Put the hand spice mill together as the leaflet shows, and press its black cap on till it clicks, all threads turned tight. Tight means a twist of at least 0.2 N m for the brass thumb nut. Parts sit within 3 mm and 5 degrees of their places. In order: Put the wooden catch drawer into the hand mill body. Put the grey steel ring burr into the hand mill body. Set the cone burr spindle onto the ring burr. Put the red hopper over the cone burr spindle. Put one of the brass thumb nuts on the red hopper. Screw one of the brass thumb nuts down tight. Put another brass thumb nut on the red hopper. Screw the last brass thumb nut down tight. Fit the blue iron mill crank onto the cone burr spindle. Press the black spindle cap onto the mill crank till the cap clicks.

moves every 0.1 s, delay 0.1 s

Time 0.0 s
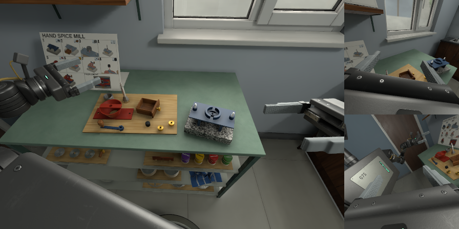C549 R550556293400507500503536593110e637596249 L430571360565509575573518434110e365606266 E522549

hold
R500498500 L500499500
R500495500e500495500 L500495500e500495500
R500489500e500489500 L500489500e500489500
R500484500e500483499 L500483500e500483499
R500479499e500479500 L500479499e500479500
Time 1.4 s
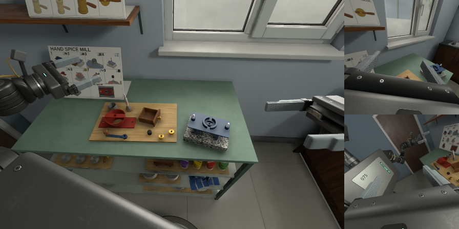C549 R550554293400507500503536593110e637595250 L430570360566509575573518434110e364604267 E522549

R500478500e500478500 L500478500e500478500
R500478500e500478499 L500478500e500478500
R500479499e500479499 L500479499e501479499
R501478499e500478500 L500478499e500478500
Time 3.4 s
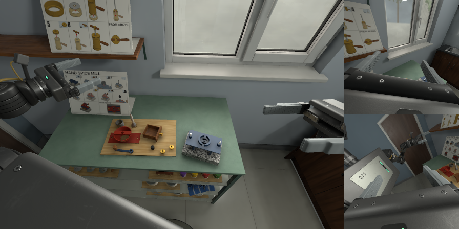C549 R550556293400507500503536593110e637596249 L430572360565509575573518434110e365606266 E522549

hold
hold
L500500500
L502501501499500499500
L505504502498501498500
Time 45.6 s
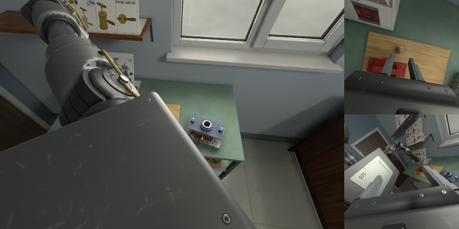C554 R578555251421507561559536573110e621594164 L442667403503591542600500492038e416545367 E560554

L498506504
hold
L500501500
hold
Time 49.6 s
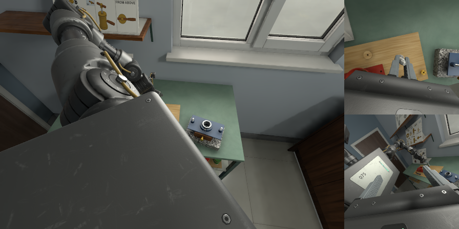C554 R578555251421507561559536573110e621594164 L480664394523591536584500446013e422551371 E560554

L560482473500523500500
L561483471500524500500
L563484471500524500500
L563486470500525500500e536517514
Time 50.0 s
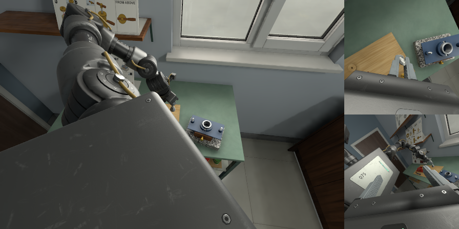C554 R578555251421507561559536573110e621594164 L504657384532591527564501423013e429556374 E560554

L563488470499525500500e543516514
L562491471500524499500e548515512
L561496470500523499500
L557502472500520500500
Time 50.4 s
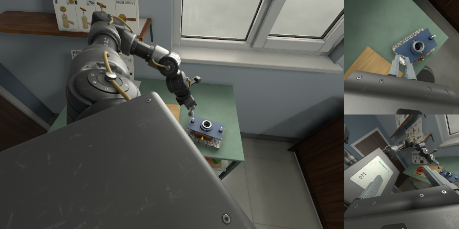C554 R578555251421507561559536573110e621594164 L528653373539591515535500406013e445562380 E560554

L552506474500517500500
L537511482500511500500
L522513489500506499500
L509510495
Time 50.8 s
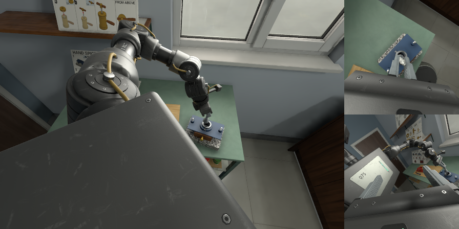C554 R578555251421507561559536573110e620594164 L546657364541591507515500401013e463569382 E560554

L502507498
hold
hold
hold
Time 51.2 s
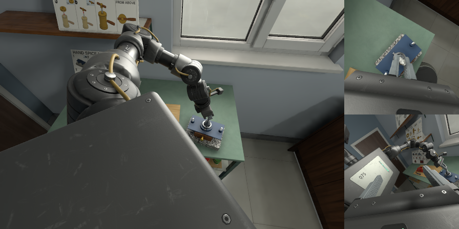C554 R578555251421507561559536573110e621594164 L548659363542591506514500401013e466572382 E560554

hold
hold
L499500500
L499503500
L500505500
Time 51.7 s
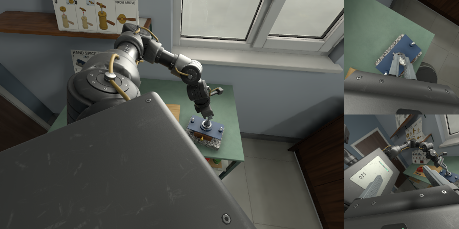C554 R578555251421507561559536573110e621594164 L548659363542591506514500401013e466572382 E560554

L500506500
L500506500
L499506500
L499505499
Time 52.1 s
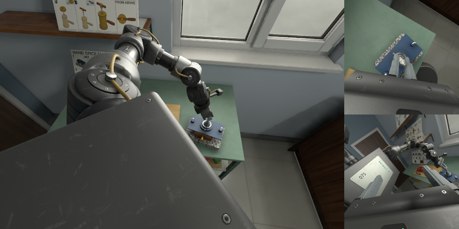C554 R578555251421507561559536573110e620594164 L548662363542591506514500401013e466573381 E560554

L500505499
L500506499
L500506500
L500506500
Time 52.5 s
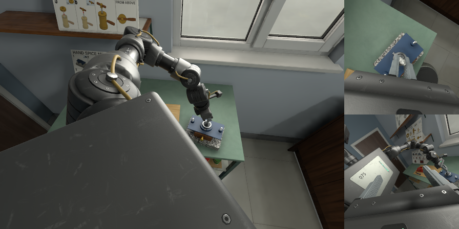C554 R578555251421507561559536573110e621594164 L548664363542591506514500401013e466574381 E560554

L500505500
L500505499
L499505499
L500506500
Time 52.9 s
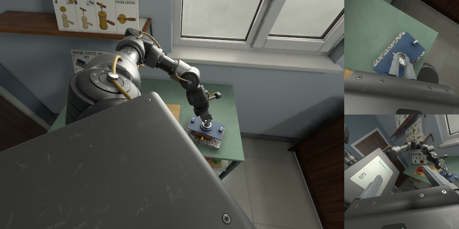C554 R578555251421507561559536573110e621594164 L548667363542591506514500401013e466576381 E560554

L500504500
hold
L500499500
hold
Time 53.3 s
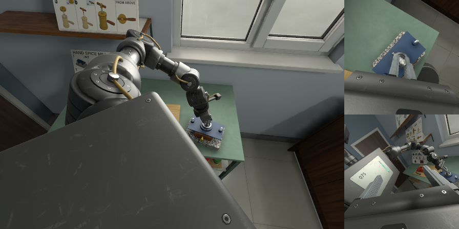C554 R578555251421507561559536573110e621594164 L548668363542590506514500401013e467577381 E560554

hold
hold
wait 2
L499500500500500500514
hold
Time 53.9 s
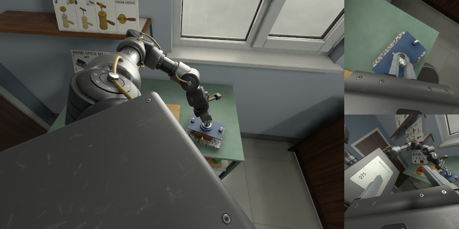C554 R578555251421507561559536573110e621594164 L548668363542591506514500401013e467576381 E560554

hold
hold
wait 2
L498496499
L497491499
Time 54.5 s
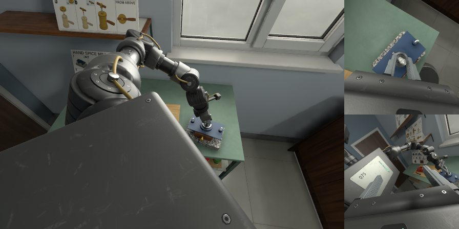C554 R578555251421507561559536573110e621594164 L548668363542591506514500401027e466576381 E560554

L495480499
L494471499
L493463500500500501500
L491461502501500502500
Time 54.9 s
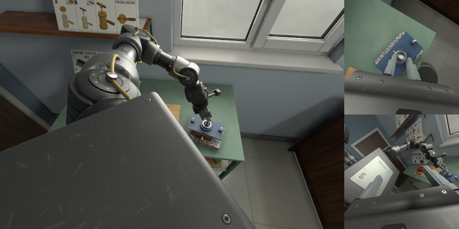C554 R578555251421507561559536573110e621594164 L546660363542591506514500401027e464573381 E560554

L479469506505500506500
L463482510509499510505
L447497515514499514500
L437506518516499515513
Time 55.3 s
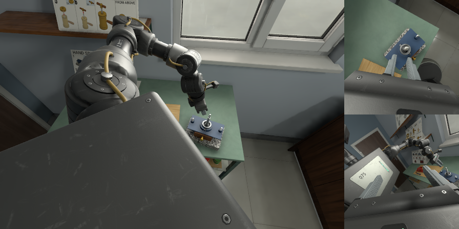C554 R578555251421507561559536573110e620594164 L536649366534593514515509402027e460566383 E560554

L431511519516500515500
L431512519514501513504
L431514518510501512500
L432515516506502511500
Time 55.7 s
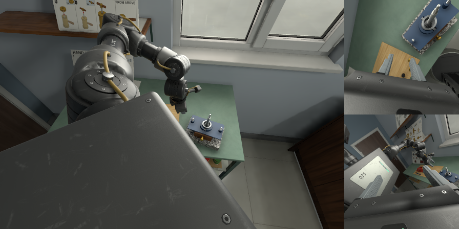C554 R578555251421507561559536573110e621594164 L510653373517593532510531405044e452564381 E560554

L431516516503502510500
L431517516502502510500
L432519515502502509500
L434520514501502509500
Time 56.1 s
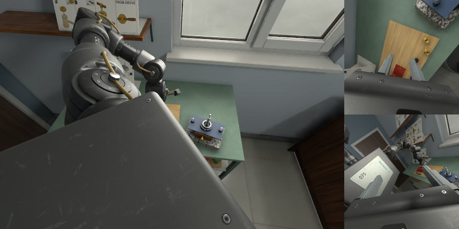C554 R578555251421507561559536573110e621594164 L483660378505593536503536407044e435559377 E560554

L435521513497502510500
L437521512493502510500
L439522511487502511500
L441522509483501512500
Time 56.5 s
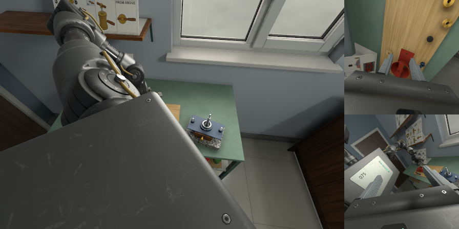C554 R578555251421507561559536573110e621594164 L458668383493595531496531405044e424553372 E560554

L443522507480500512500
L448521506481500511500
L460519505486500508500
L474516503492499505500
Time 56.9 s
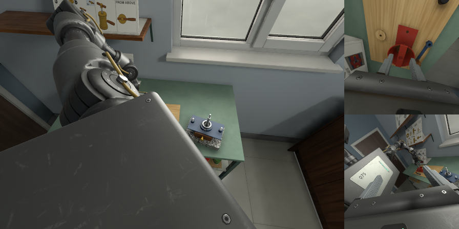C554 R578555251421507561559536573110e621594164 L437677386479597507493505400044e424553372 E560554

L486512501
L494508500499500501500
L499504499
hold
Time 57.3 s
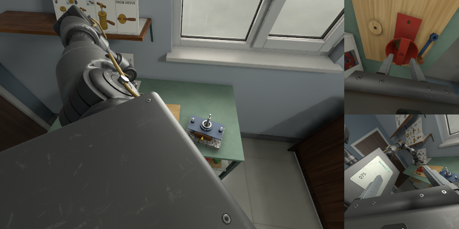C554 R578555251421507561559536573110e621594164 L431681387476597502493500400044e426557373 E560554

hold
L499503500
L498507500
L497513500
L497518501
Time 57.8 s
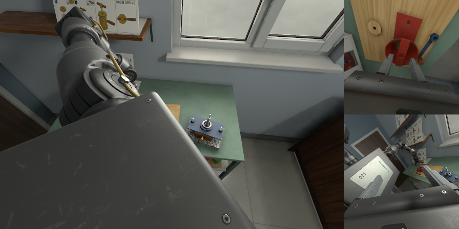C554 R578555251421507561559536573110e621594164 L431683387476597502493500400044e427558373 E560554

L497519501
L496516500
L497511499
L498506500e507504503
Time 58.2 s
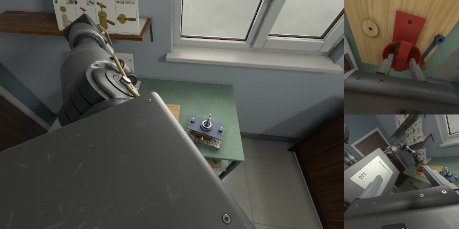C554 R578555251421507561559536573110e621594164 L430689387476597502493500400044e430563374 E560554

L499503500e505501502
hold
L499500499
L500500500500500500467
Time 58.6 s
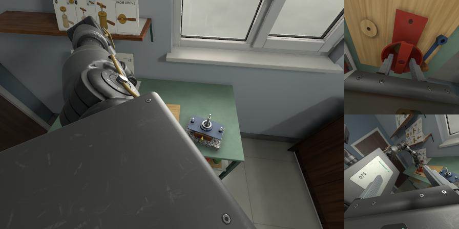C554 R578555251421507561559536573110e621594164 L429691387476597502493500400044e431564375 E560554

hold
hold
hold
hold
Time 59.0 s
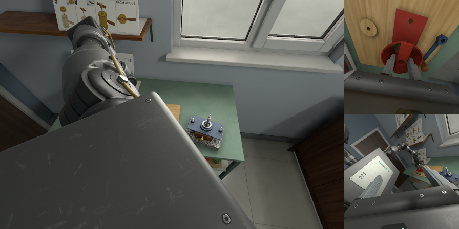C554 R578555251421507561559536573110e621594164 L429691387476597502493500400026e431564375 E560554

hold
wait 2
L500495499
L501490499
L505480499500498500500
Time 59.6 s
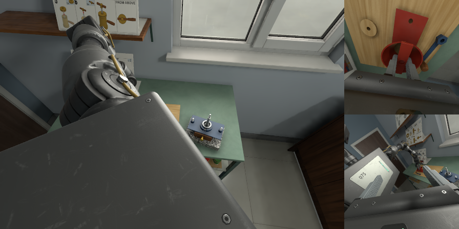C554 R578555251421507561559536573110e621594163 L429691387476597502493500400024e431564374 E560554

L512472497500494500500
L523466494500487500500
L533467491500480500500
L540471490500474500500
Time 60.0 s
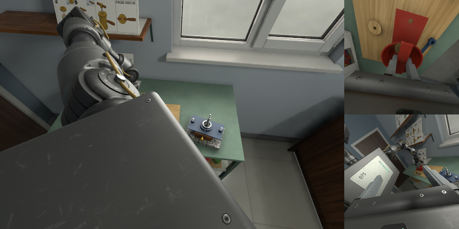C554 R578555251421507561559536573110e621594164 L435680385476597499505500400024e428558373 E560554

L541474490500471500500
L542476490499470500500
L541477490499470500500
L541477489500470500500
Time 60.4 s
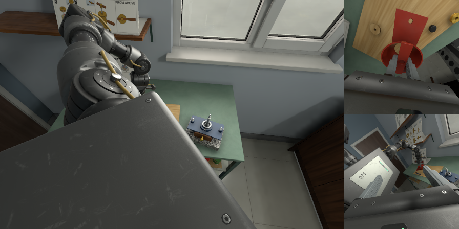C554 R578555251421507561559536573110e621594163 L451670381478597490542500409024e428556374 E560554

L542477489500470500500
L541478489500470500500
L541478490500470501500
L542479491500470501500
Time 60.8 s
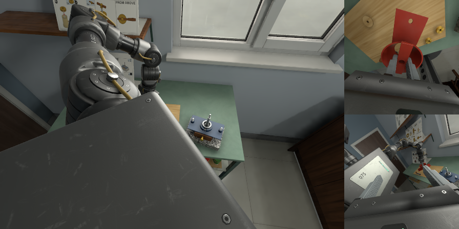C554 R578555251421507561559536573110e621594164 L467662378484597482575500434024e432557376 E560554

L542479491499470500500
L542480491500469500500
L542480490500469500500
L541481490500470500500
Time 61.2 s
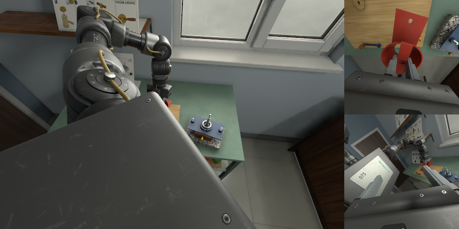C554 R578555251421507561559536573110e621594164 L484654374492597477595500470024e437557378 E560554

L541481491500470500500
L542482491500470500500
L542482492500470500500e515498505
L542483492500470500500
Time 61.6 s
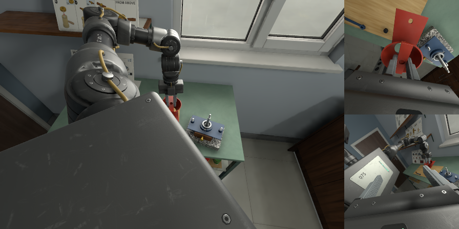C554 R578555251421507561559536573110e621594164 L500647371502597476599500510024e442558379 E560554

L542483492500470499500
L542484491500470499500
L541484492500470500500
L541485492499470500500
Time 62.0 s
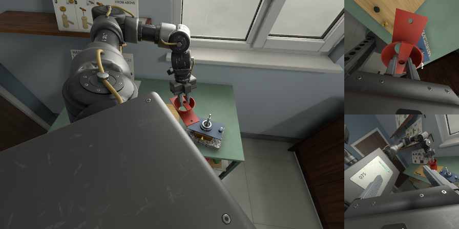C554 R578555251421507561559536573110e621594164 L516641368512597479587499549024e448558381 E560554

L541487493499470500500
L542489492500470500500
L543492492500471500500
L543497492500474500500e538505502
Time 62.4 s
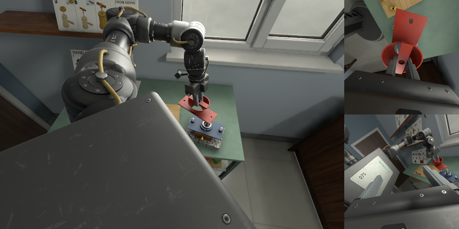C554 R578555251421507561559536573110e621594164 L533636365519597485560500580024e459559383 E560554

L540502493500479500500e536504501
L529507494500486500500
L517510496500492499500
L507509498
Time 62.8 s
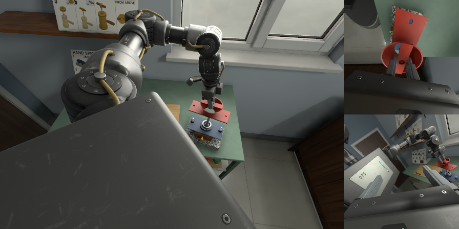C554 R578555251421507561559536573110e620594164 L546638363522597491538500592024e472561384 E560554

L501506499
hold
L499500500
L500499500
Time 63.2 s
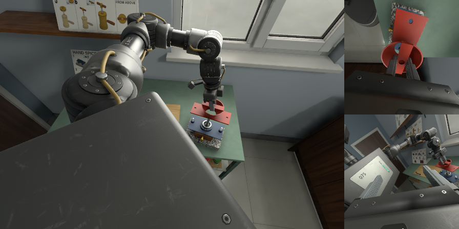C554 R578555251421507561559536573110e621594164 L548640363523597491537500593024e474563383 E560554

hold
hold
hold
hold
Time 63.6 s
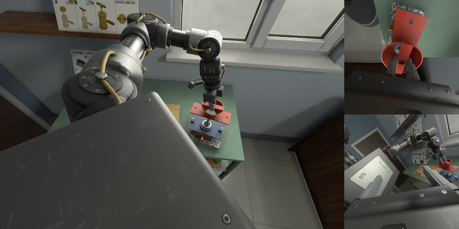C554 R578555251421507561559536573110e620594164 L547640363523597491537500593024e474563383 E560554

hold
L500502499
L500505499
L500512499500500501500
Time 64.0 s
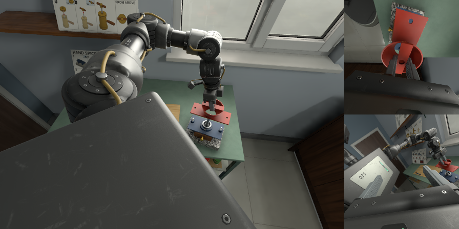C554 R578555251421507561559536573110e621594164 L547641363523597491537500593024e474564383 E560554

L499518500
L499524500
L499526500
L499527499
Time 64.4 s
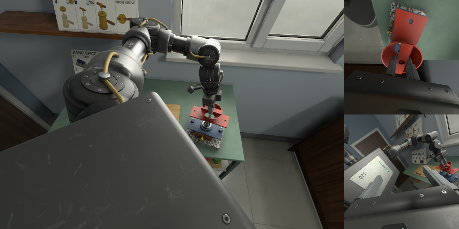C554 R578555251421507561559536573110e621594164 L547649363522597491537500593024e475567383 E560554

L500525499
L500521500
L500517500
L499511500
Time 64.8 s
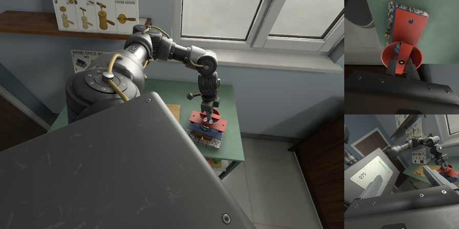C554 R578555251421507561559536573110e621594164 L547659363522597491537500593024e476572382 E560554

L500506499
hold
hold
hold
